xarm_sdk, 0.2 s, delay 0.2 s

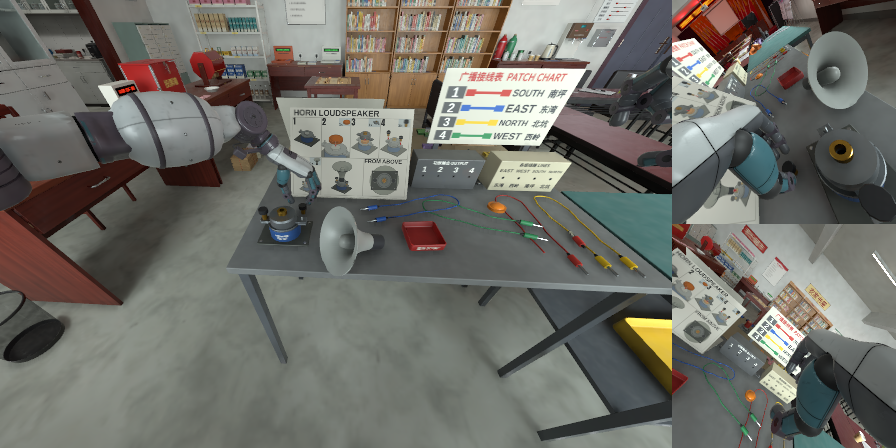R 661 -395 1143, 40 -13 -91, 91 12 39, 40, tips 22 17 145, 22 99 147, 9 54 93. L 815 207 865, 0 0 -100, -16 99 0, 33, tips 22 -31 153, 30 -85 154, 6 -85 155. Base. Camera 252 12 1273, 74 11 -66, 14 -99 0
right.set_servo_cartesian([661.3, -394.8, 1143.0, 156.9, 9.7, 93.4])
right.set_gripper_position(283)
right.move_thumb(22.3, 16.7, 145.1)
right.move_index(21.9, 99.2, 146.6)
right.move_middle(8.6, 54.3, 92.7)
left.set_servo_cartesian([814.8, 207.3, 864.8, 179.8, 0.1, -171.0])
left.set_gripper_position(236)
left.move_thumb(21.9, -31.2, 153.1)
left.move_index(29.7, -84.8, 154.5)
left.move_middle(5.9, -84.5, 154.6)
base.move(0.0, 0.0, 0.0)

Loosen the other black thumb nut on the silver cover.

right.set_servo_cartesian([661.3, -395.3, 1143.8, 156.8, 9.6, 93.4])
right.set_gripper_position(285)
right.move_thumb(21.3, 16.6, 145.1)
right.move_index(21.4, 99.3, 146.0)
right.move_middle(8.6, 54.0, 93.5)
left.set_servo_cartesian([783.0, 233.1, 921.4, 179.9, -0.2, -218.8])
left.set_gripper_position(232)
left.move_thumb(21.8, -31.4, 153.1)
left.move_index(29.7, -85.0, 154.4)
base.move(0.1, -0.1, 0.0)
